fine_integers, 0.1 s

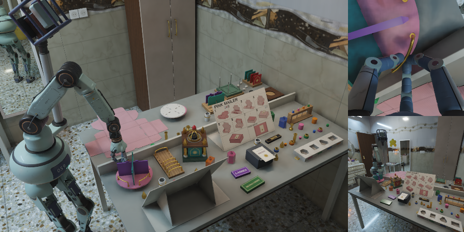R 402 151 74, 9 -4 -99, -96 26 -10, 3, tips 0 -12 146, 7 5 144, -6 5 145. Base. Camera 1266 -909 1271, -36 75 -56, 91 41 -4
40242,15100,7354,-18758,24566,-1423,307,0,-1239,14602,695,513,14422,-561,509,14508,0,0,0

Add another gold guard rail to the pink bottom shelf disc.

40243,15100,6954,-18756,24563,-1426,0,0,-456,14228,91,49,13986,209,-141,13965,-33,-1,0
